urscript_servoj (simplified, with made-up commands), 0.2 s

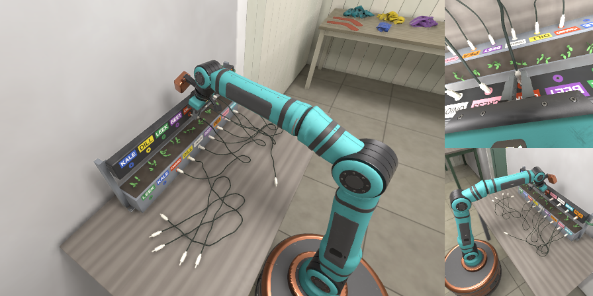R joints -5 6 83 4 71 -12, 786 79 236, 34 11 -93, -29 96 0, 11. Camera 128 497 833, 53 -45 -72, -66 -75 -2
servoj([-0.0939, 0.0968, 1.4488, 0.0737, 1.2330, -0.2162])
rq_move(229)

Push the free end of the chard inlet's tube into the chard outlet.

servoj([-0.0968, 0.1080, 1.4382, 0.0725, 1.2324, -0.2132])
rq_move(254)
